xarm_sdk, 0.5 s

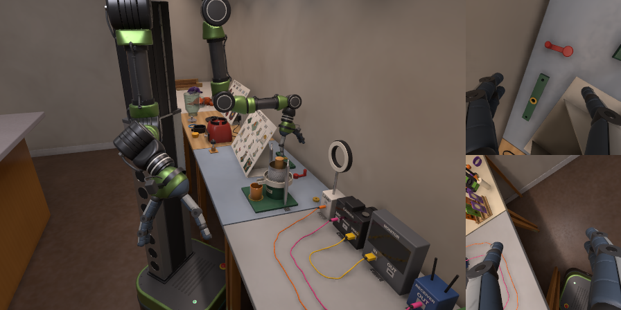R 461 -519 309, 36 -36 -86, -89 -42 -19, 126, tips 0 -75 146, 12 74 147, -12 74 147. L 386 446 141, 23 21 -95, -40 -87 -29, 124, tips 0 71 146, 12 -70 147, -12 -70 147. Base. Camera 833 -878 745, -47 77 -43, 86 52 0
right.set_servo_cartesian([460.6, -518.6, 309.5, -167.6, -28.2, -70.5])
right.set_gripper_position(850)
right.move_thumb(0.0, -74.9, 145.6)
right.move_index(11.5, 73.7, 146.7)
right.move_middle(-11.5, 73.6, 146.7)
left.set_servo_cartesian([386.5, 445.7, 141.4, -162.9, -6.8, -26.8])
left.set_gripper_position(835)
left.move_thumb(0.0, 71.0, 145.6)
left.move_index(11.5, -70.0, 146.6)
left.move_middle(-11.5, -70.0, 147.0)
base.move(0.0, 0.0, 0.0)

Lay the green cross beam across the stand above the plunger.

right.set_servo_cartesian([460.9, -518.6, 309.3, -167.7, -28.3, -70.5])
left.set_servo_cartesian([304.9, 517.2, 85.8, -167.6, 0.1, -43.0])
left.set_gripper_position(834)
left.move_thumb(0.0, 70.4, 145.6)
left.move_index(11.5, -69.9, 146.7)
left.move_middle(-11.5, -69.9, 147.1)
base.move(0.2, 0.1, 0.0)
